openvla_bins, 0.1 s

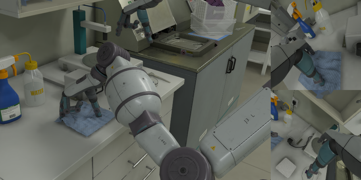R -7 -216 1201, -5 89 46, -88 -26 40, 85, tips 21 -14 152, 22 129 153, 8 55 93. L -199 87 1061, -5 89 46, 98 -4 19, 75, tips 21 11 153, 22 -115 156, 9 -54 93. Camera 594, 5 -89 -46

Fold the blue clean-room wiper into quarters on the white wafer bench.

128 128 128 128 128 128 183 128 128 128 128 128 128 128 128 128 128 128 128 128 128 128 162 128 128 128 128 128 128 128 128 128
